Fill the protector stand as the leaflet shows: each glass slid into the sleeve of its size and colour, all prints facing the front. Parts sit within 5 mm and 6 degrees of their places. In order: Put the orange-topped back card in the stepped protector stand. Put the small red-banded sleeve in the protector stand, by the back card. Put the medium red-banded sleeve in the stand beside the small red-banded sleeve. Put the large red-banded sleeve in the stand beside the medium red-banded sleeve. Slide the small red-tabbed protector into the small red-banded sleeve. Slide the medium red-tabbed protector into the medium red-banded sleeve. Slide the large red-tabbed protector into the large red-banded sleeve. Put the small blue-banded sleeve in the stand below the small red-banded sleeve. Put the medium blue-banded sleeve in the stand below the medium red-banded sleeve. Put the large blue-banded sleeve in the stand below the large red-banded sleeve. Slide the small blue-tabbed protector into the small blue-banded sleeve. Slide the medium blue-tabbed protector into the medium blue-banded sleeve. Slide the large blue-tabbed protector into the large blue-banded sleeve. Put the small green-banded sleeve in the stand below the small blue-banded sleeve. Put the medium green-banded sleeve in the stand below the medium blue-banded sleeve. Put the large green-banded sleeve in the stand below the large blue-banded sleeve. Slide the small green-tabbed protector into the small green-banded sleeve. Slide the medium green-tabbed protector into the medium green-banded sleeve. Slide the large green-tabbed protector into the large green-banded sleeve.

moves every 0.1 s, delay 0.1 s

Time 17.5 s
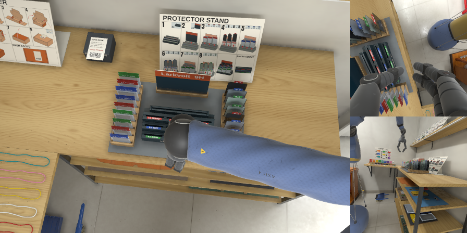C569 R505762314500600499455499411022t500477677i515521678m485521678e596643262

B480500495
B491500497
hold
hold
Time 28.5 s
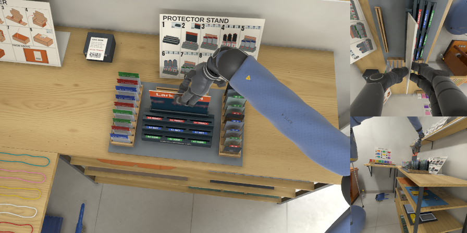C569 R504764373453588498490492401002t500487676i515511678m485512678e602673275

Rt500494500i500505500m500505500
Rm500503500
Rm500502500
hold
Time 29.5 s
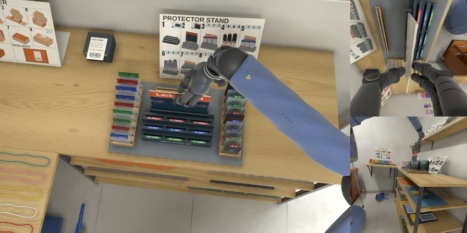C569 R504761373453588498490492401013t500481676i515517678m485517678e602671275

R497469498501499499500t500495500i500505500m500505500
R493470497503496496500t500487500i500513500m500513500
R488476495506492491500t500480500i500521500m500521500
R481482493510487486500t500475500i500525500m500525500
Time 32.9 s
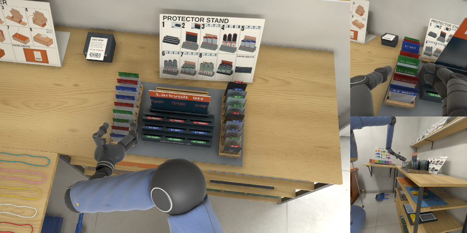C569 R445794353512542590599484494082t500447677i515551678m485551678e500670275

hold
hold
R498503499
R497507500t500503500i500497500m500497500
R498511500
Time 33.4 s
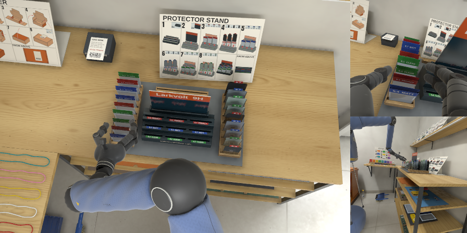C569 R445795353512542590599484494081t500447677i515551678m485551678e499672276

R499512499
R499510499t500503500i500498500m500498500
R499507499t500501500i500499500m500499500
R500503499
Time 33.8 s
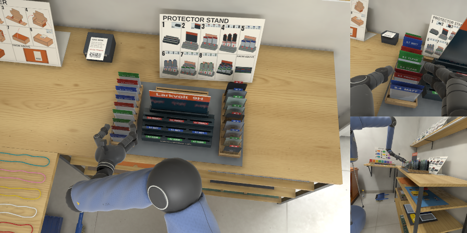C569 R444800354512542590599484494075t500451677i515548678m485548678e497675277

Rt500499500
hold
Rt500501500
Rt500504500i500497500m500497500
Rt500503500
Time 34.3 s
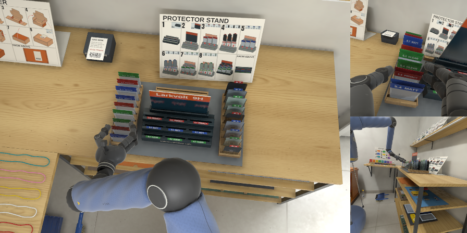C569 R444801354512542590599484494075t500451677i515548678m485548678e497676277

Ri500498500m500498500
Rt500503500i500497500m500497500
Rt500501500i500499500m500499500
Rt500503500i500498500m500497500
hold
Rt500503500i500498500
Ri500498500m500497500
Rt500503500m500496500
Ri500498500
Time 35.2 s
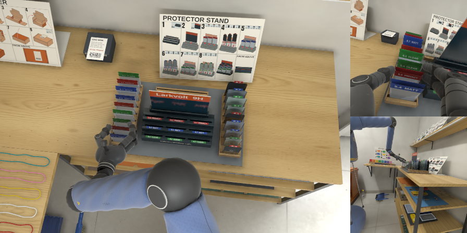C569 R444801354512542590599484494066t500455677i515542678m485545678e497676277

hold
R499495498i500499500
R499487498m500497500
R500478499i500501500
R500470499t500501500
R504462498m500497500
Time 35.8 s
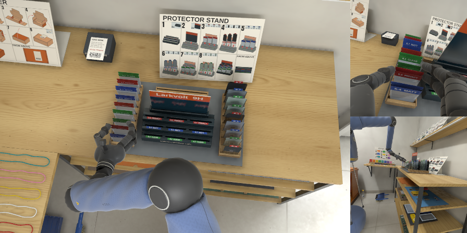C569 R444794354512542590599484494066t500455677i515542678m485546678e500670276

R510454497
R518451500500501501500e530466490
R526453506t500502499e536468491
R533461513e542474496
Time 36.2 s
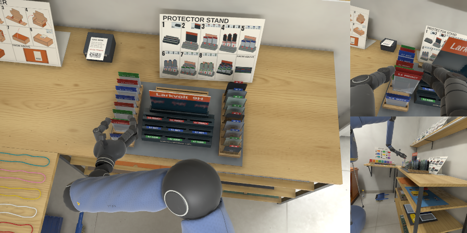C569 R450776354512542590599485494067t500455677i515543678m485545679e512655271

R539473519m500497499
R541487522
R541499522t500503500i500499500m500496499
R537508518
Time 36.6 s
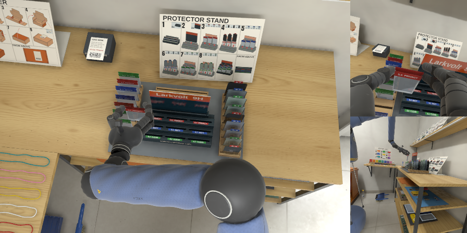C569 R467767362512543590599485494067t500455677i515543678m485545678e532650272

R530514511
R519516505e521520515
R508514501501501500500m500497500e516524517
R501510499e508520513
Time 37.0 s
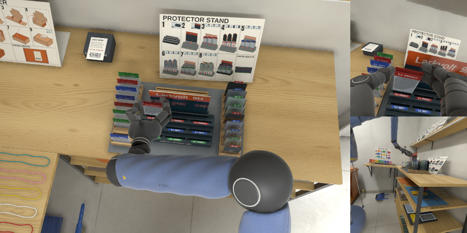C569 R478773367512543590599485494066t500455677i515542678m485545678e541657278

Rt500502500
Ri500501500
R499498498t500501500m500497500
hold
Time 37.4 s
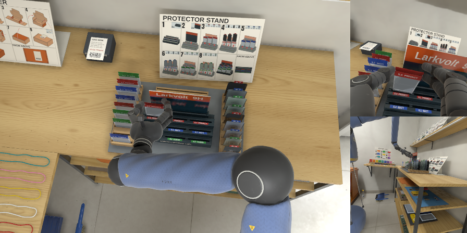C569 R478775367513542590599485493066t500455677i515542678m485545678e541659279

hold
Rt500502500m500496500
R498499499i500499500
Rt500503500
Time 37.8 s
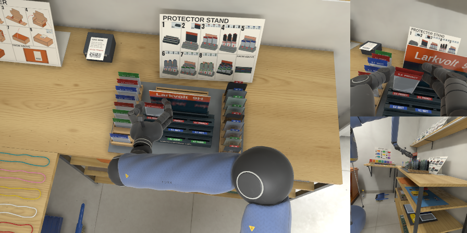C569 R479775367513542590599485493067t500455677i515543678m485545678e541659279

hold
Rm500497499
Rt500502499i500501500
Rm500498500
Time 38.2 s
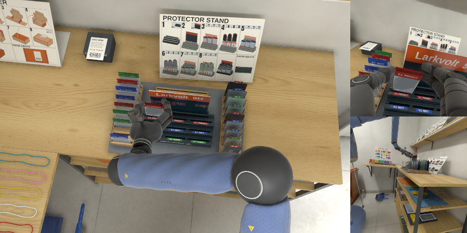C569 R478775367513542590599485493066t500455677i515542678m485545678e541659279

R498499499500499499500t500501500m500498500
R498500499500499498500t500502500m500497500
R498501498500499498500t500503500i500499500m500495500
R497501498
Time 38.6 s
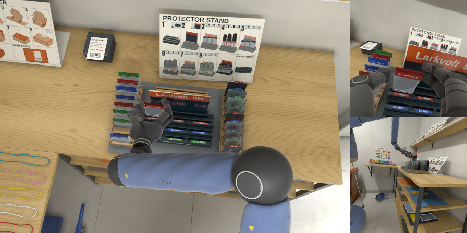C569 R478776367513542590598483494067t500455677i515543678m485546678e540659279

R497500499
R497500499m500497500
R498502499t500502500
R499503499i500501500m500497499
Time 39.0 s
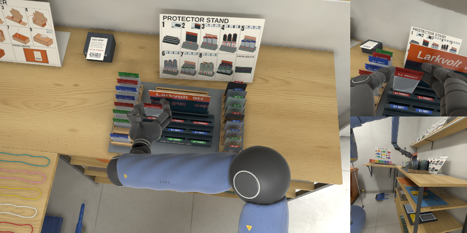C569 R477776367513542590598483494066t500455677i515542678m485545679e540660279

R499504499t500501500
R499504498
hold
R499500499t500502500
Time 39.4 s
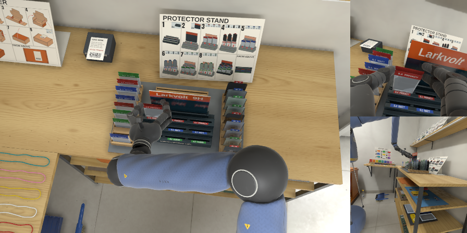C569 R477779367513542590598483494066t500455677i515543678m485545678e539661280

hold
hold
R499497499
R499496499
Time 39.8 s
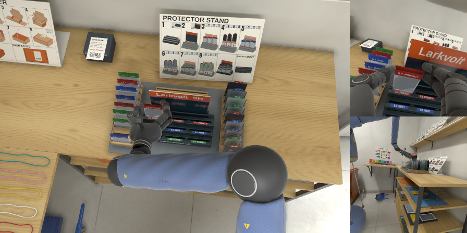C569 R477779367513542590598483494066t500455677i515543678m485545678e539661280

R499495498
R499494498
R499493499
R499494499
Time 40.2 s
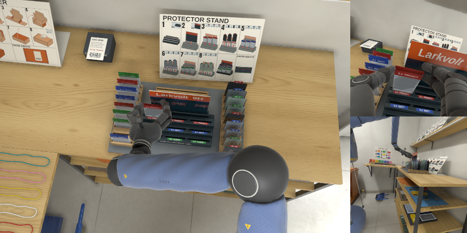C569 R477777367513542590598483494067t500455677i515543678m485545678e540660279

hold
hold
hold
R499500499
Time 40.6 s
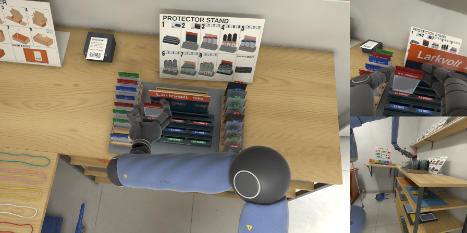C569 R477776367513542590598483494067t500455677i515543678m485545678e540660279

R499501499
R499502499
R499502499
R499502499
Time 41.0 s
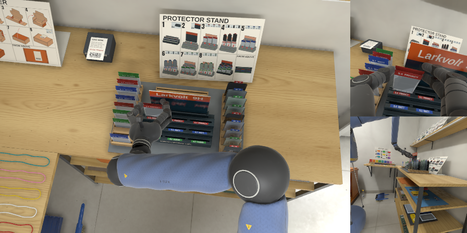C569 R477777367513542590598483494067t500455677i515543678m485545678e540660280

R499502498
R499504498
R499504498
R499502499
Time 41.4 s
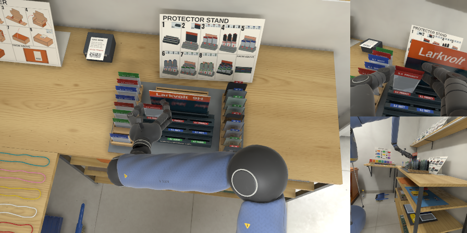C569 R477779367513542590598483494067t500455677i515543678m485545678e539662281

R499500499
hold
hold
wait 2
R499502499
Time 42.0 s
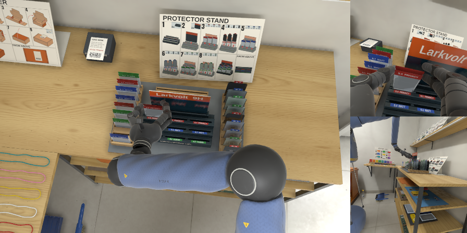C569 R477780367513542590598483494067t500455677i515543678m485545678e539662281

R499507499
R499513498
R500516498
R500513499
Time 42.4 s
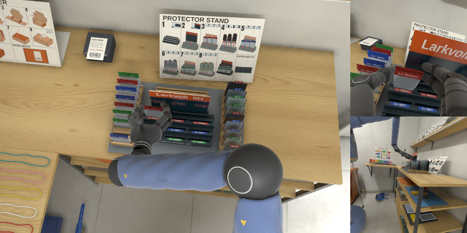C569 R477785367513542590598483494067t500455677i515543678m485545678e538666283

R499508499
R499504498t500501500m500499500
R499500498t500499500i500501500m500501500
Rt500498500i500503500m500502500
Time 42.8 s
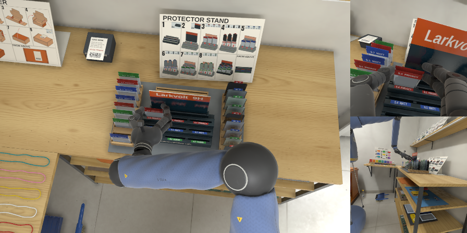C569 R477788367513542590598483494068t500454677i515543678m485546678e537668284

Rt500496500i500504500m500504500
Rt500496500i500505500m500504500
Rt500496500i500504500m500502500
Rt500498500
hold
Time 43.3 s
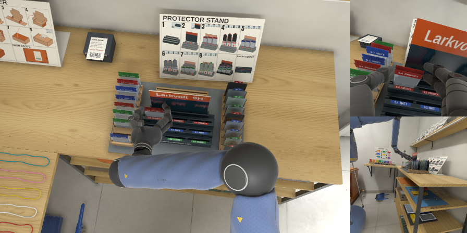C569 R477788367513542590598483494076t500450677i515548678m485549678e537668284

hold
hold
hold
hold
